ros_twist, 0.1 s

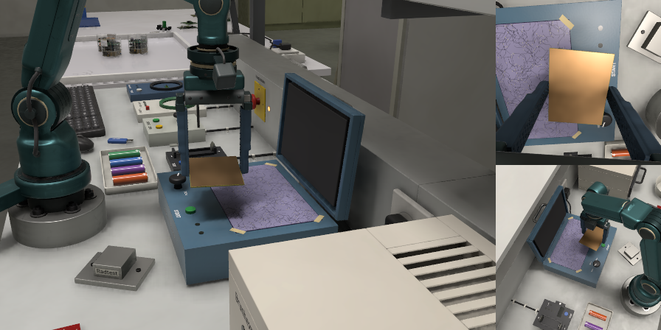R 252 78 877, -1 -1 -100, -81 -59 1, 74. Camera 636 -537 1181, -44 81 -39, 88 47 0

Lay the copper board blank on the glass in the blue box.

twist: {linear: {x: 0.076, y: 0.143, z: -0.080}, angular: {x: 0.05, y: 0.04, z: 0.32}}
gripper: {position: 0.072}
